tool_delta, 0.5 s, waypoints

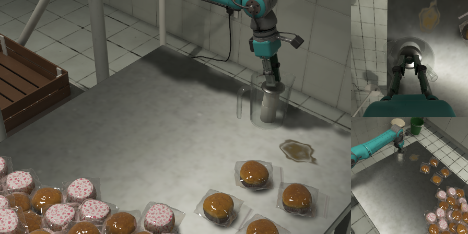R 273 945 1339, 24 96 -15, -53 0 -85, 19. Camera 1093, 0 63 78, 100 0 0

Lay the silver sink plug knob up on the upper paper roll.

R499500501500500500515
